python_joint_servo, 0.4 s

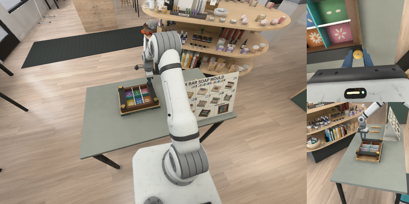R joints -4 48 83 0 48 -86, 684 46 911, 0 0 -100, 100 1 0, 27. Torso joints 540. Base. Camera -4 137 1563, 59 -11 -80, -18 -98 0
arm.servo_j([-0.075, 0.836, 1.457, -0.002, 0.844, -1.505])
arm.gripper.move(0.027)
torso.move(0.540)
base.move(0.000, 0.000, 0.000)

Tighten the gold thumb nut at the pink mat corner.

arm.servo_j([-0.077, 0.836, 1.458, -0.007, 0.847, -0.526])
arm.gripper.move(0.016)
